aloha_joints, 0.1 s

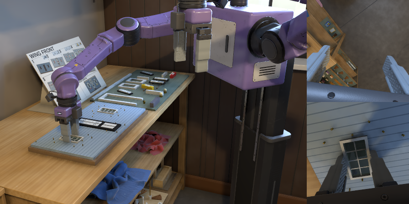R joints 87 11 62 47 85 80 55, 635 -133 41, 0 0 -100, -70 -71 0, 42. L joints 164 62 41 114 -14 -121 81, 401 302 396, 0 0 -100, 0 100 0, 94. Torso joints 825. Base. Camera 781 976 600, -36 -86 -37, -92 39 -1
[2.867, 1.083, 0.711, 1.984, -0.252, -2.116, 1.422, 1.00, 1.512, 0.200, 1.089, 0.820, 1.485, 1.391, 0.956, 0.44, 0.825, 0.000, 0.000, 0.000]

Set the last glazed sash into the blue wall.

[2.864, 1.081, 0.712, 1.981, -0.252, -2.115, 1.420, 1.00, 1.506, 0.191, 1.090, 0.799, 1.488, 1.395, 0.942, 0.34, 0.825, 0.000, 0.000, 0.000]
